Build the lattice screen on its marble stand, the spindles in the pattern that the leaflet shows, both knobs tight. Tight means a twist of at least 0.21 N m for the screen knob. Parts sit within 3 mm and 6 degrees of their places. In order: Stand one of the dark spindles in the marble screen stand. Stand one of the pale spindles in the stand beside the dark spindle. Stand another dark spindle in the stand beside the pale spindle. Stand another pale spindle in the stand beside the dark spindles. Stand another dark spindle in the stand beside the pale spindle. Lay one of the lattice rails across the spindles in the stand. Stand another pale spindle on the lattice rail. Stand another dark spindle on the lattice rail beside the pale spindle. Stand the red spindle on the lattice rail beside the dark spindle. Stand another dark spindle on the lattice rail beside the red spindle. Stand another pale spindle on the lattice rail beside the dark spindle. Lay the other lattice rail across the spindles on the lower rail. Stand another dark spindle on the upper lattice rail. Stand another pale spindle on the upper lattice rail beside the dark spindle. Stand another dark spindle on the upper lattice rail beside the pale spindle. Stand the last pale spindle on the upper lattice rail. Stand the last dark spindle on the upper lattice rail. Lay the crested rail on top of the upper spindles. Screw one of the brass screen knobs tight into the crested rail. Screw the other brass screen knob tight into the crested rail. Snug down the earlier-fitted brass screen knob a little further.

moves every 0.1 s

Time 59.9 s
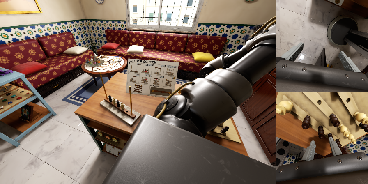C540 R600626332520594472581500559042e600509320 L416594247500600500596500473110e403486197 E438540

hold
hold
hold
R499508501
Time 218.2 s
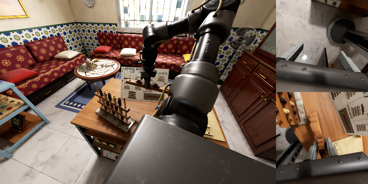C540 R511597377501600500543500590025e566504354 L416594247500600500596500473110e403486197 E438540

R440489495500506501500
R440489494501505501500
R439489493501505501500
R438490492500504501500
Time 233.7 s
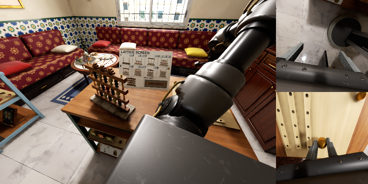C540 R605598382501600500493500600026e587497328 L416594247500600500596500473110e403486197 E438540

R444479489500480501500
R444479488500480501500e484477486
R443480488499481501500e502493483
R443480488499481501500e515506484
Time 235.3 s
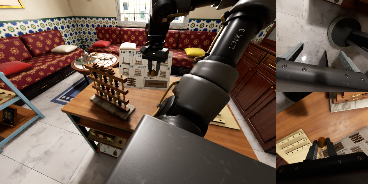C540 R516566363502600501410501544026e573488332 L416594247500600500596500473110e403486197 E438540

R445477483499484502500e466489515
R445476482499484501500e464487510
R445476482499484501500e461488510
R447479483499485501500e460488507
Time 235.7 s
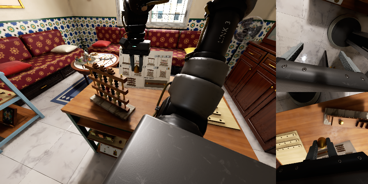C540 R495557356501600501403501523026e558482336 L416594247500600500596500473110e403486197 E438540

R450482484499486501500e462492510
R459489486499488501500e468495510
R470497490499492502500
R483501495499496502500
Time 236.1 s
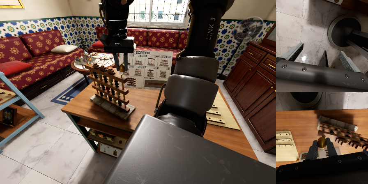C540 R480554351501600500400501509026e545479340 L416594247500600500596500473110e403486197 E438540

R493500498499498501500
R499499500
hold
hold
hold
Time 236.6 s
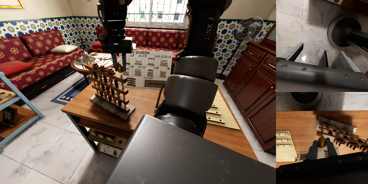C540 R479554351500600500400500507026e543479340 L416594247500600500596500473110e403486197 E438540

hold
R500499500
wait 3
R500503500500497500500
R501506499500495500500
R501509499500494500500
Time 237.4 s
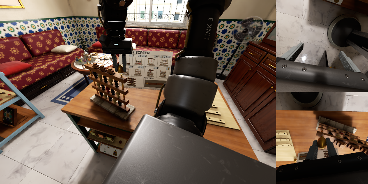C540 R479555351500600500400500504026e543480341 L416594247500600500596500473110e403486197 E438540

R501509499500494500500
R500509499
R500508500
R500508500
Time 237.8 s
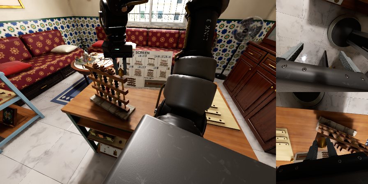C540 R479559351500600500400500499026e543481342 L416594247500600500596500473110e403486197 E438540

R501509499e500508510
Re500507509
hold
R501501499500500500500
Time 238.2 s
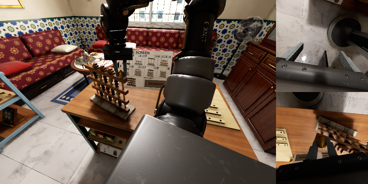C540 R479561351500600500400500499026e544483345 L416594247500600500596500473110e403486197 E438540

hold
hold
R501501499500522500500
R501501499500544500500
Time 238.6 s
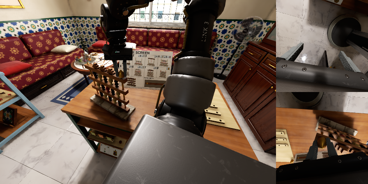C540 R479561351500600500400500508026e544483345 L416595247500600500596500473110e403486197 E438540

R501501499500556500500
R501501499500557500500
R501501499500559500500
R501501499500559500500e500505505
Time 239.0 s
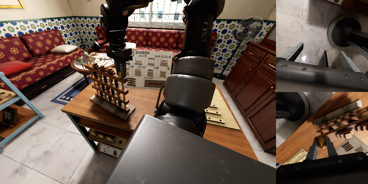C540 R479561351500600500434500575026e543484346 L416595247500600500596500473110e403486197 E438540

R501501499500558500500
R501501499500559500500
R501501499500558500500
R501501499500558500500
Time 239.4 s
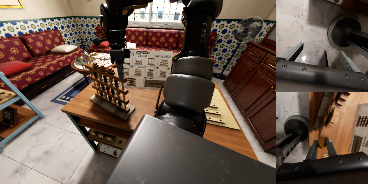C540 R479561351500600500507500600026e543485347 L416594247500600500596500473110e403486197 E438540

R501501499500559500500
R501501499500559500500
R501501499500558500500e501504505
R501501499500558500500
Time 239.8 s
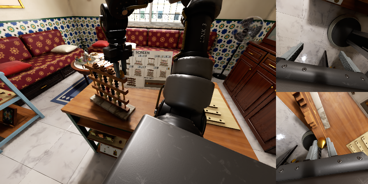C540 R479561351500600500576500565026e543485348 L416594247500600500596500473110e403486197 E438540

R501501499500558500500
R501501499500559500500
R501501499500559500500
R501501499500558500500
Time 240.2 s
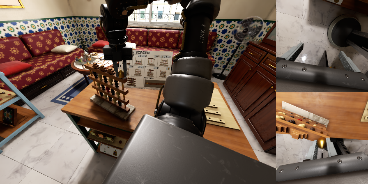C540 R479561351500600500600500491026e543486349 L416594247500600500596500473110e403486197 E438540

R501501499500558500500e501505505
R501501499500558501500e501501500
R501501499500559501500e502496495
R501501499500559500500
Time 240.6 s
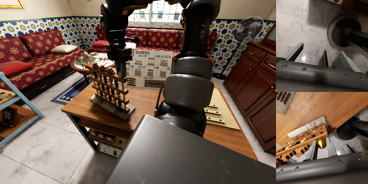C540 R479561351500600500564500423026e543486348 L416594247500600500596500473110e403486197 E438540

R501501499500558500500
R501501499500558500500
R501501499500559500500
R501501499500559500500
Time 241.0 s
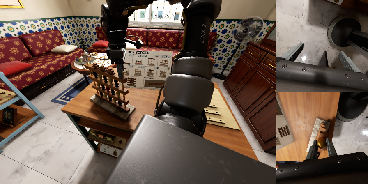C540 R479561351500600500490500400026e543486348 L416594247500600500596500473110e403486197 E438540

R501501499500559500500
R501501499500555500500
R501501499500536500500
R501501499500516500500
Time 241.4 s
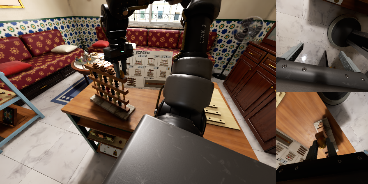C540 R479561351500600500429500430026e543486349 L416594247500600500596500473110e403486197 E438540

hold
hold
R501501499500500499510
hold
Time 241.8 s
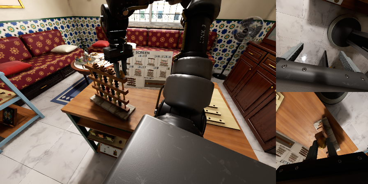C540 R479561351500600500427500432026e543486348 L416594247500600500596500473110e403486197 E438540

hold
R500500500500500500500
R500500500500496500500e500503503
R500500500500477500500
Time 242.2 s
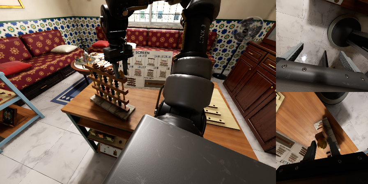C540 R479562351500600500428500431036e543487349 L416594247500600500596500473110e403486197 E438540

R500500500500456500500
R500499500500444500500
R500499499500441500500
R500500500500441500500
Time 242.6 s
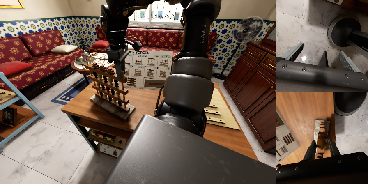C540 R479561351500600500488500401036e543486348 L416594247500600500596500473110e403486197 E438540

R500500500500440500500
R500500500500440500500
R500500500500440500500e499499499
R500500500500440500500
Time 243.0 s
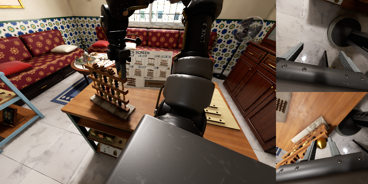C540 R479562351500600500556500417036e543485347 L416594247500600500596500473110e403486197 E438540

R500499500501441500500
R500499500501440500500
R500500499500440500500
R500500499500441500500
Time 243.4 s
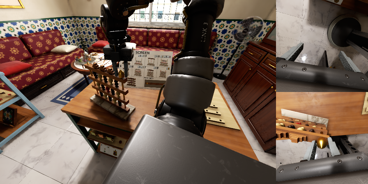C540 R479561351500600500600500495036e543484346 L416594247500600500596500473110e403486197 E438540

R500500500500440500500e500499499
R500499500500440500500
R500500500500440500500
R500500500500440500500
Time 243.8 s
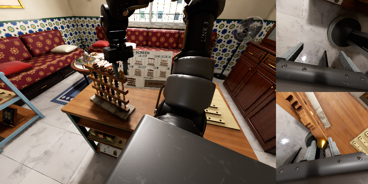C540 R479561351500600500571500570036e543483345 L416594247500600500596500473110e403486197 E438540

R500500500500441500500
R500500500500440500500
R500500500500441500500e500502501
R500499500501441500500e500507509
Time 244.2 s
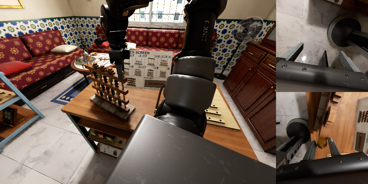C540 R479561351500600500498500600036e543483344 L416594247500600500596500473110e403486197 E438540

R500499500500440500500
R501500500500439500500
R501500500500439500500
R500500499500440500500
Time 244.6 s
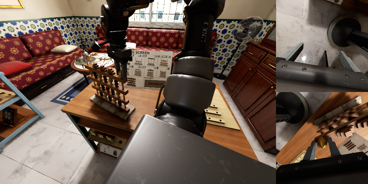C540 R479562351500600500425500566036e544484345 L416594247500600500596500473110e403486197 E438540

R500500499500440500500e499499499
R500500500500441499500
R500500500500445500500
R500500500500463500500
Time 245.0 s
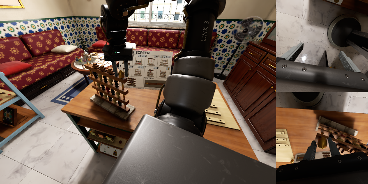C540 R479562351500600500400500491036e543483345 L416594247500600500596500473110e403486197 E438540

hold
hold
R500500500500500500482
hold
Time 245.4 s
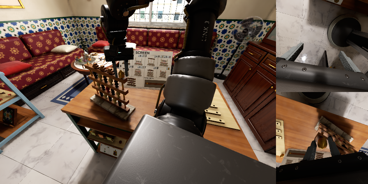C540 R479562351500600500403500478036e544483344 L416595247500600500596500473110e403486197 E438540

hold
hold
hold
hold
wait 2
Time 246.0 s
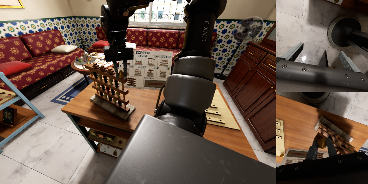C540 R479562351500600500403500478027e544483344 L416595247500600500596500473110e403486197 E438540

R501499500500523500500
R501499500500546500500
R501499500500559500500e499504504
R501499500500559500500
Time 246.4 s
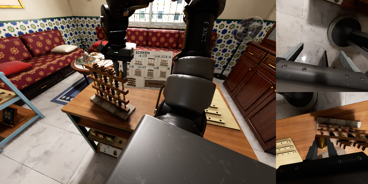C540 R479561351500600500406500535027e544483345 L416594247500600500596500473110e403486197 E438540

R501499500500560500500
R501499500500560500500
R501499500500561500500
R501499500500561500500
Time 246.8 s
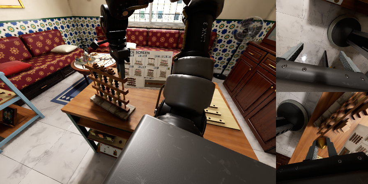C540 R479562351500600500462500593027e543484346 L416594247500600500596500473110e403486197 E438540

R502499499500560500500
R502499499500560500500e500504504
R502499499500560500500
R502499499500560500500
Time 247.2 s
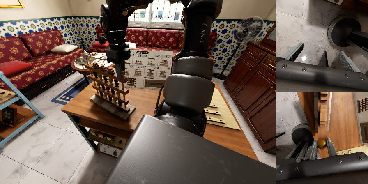C540 R479561351500600500541500591027e543485347 L416594247500600500596500473110e403486197 E438540

R502499499500560500500
R501499499500560500500
R501499499500560500500
R501499498500560500500
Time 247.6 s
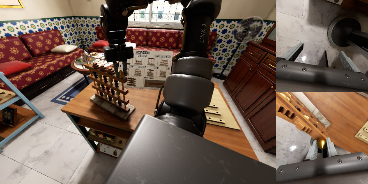C540 R479561351500600500595500532027e543486348 L416594247500600500596500473110e403486197 E438540

R501499498500561500500e501504504
R501499498500560500500
R501499498500560500500
R501499498500560500500
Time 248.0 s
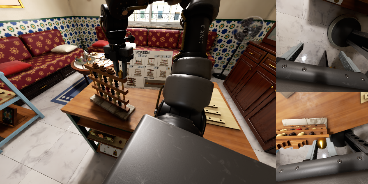C540 R479561351500600500588500452027e543487349 L416594247500600500596500473110e403486197 E438540

R501499498500559500500
R501499498500560500500e501495495
R500499499500560500500
R500499499500560500500
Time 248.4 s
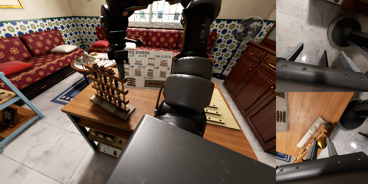C540 R479562351500600500525500403027e543486348 L416594247500600500596500473110e403486197 E438540

R500499499500560500500
R500499499500559500500
R500499499500560500500
R500499499500556500500
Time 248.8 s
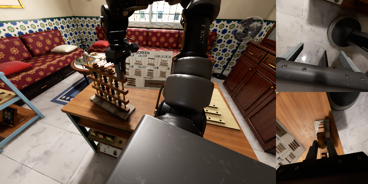C540 R479562351500600500447500415027e543486349 L416594247500600500596500473110e403486197 E438540

R500499499500537500500
hold
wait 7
R500499499500500500510
R500499499500500500509
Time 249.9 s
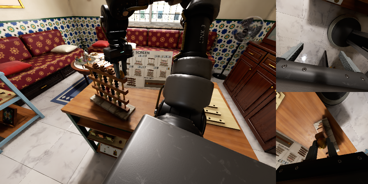C540 R479562351500600500429500429027e543487349 L416594247500600500596500473110e403486197 E438540

hold
hold
R500499499500488500500
R500500500500467500500
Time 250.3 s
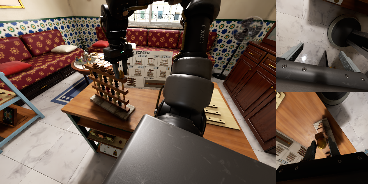C540 R479561350500600500433500426036e543486349 L416594247500600500596500473110e403486197 E438540

R500500500500450500500
R500500500501443500500
R500499500501443500500e500499499
R501500500500441500500
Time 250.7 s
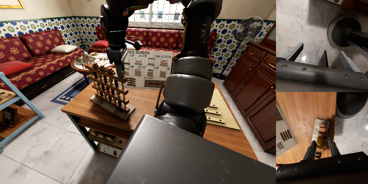C540 R479561351500600500498500400036e543485348 L416594247500600500596500473110e403486197 E438540

R500500500500441499500
R500500500500442499500
R500500499500443500500
R500500499500442500500
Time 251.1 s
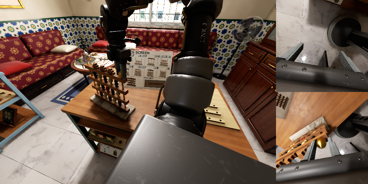C540 R479562350500600500571500430036e543485347 L416594247500600500596500473110e403486197 E438540

R500499500500442500500
R500499500500442500500e500500499
R500500500500442500500
R500500500500442500500
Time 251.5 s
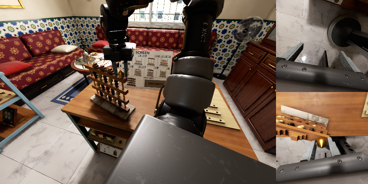C540 R479561350500600500600500501036e543484346 L416594247500600500596500473110e403486197 E438540

R500500500500442500500
R500500500500442500500
R500500500500442500500
R500499500500442500500
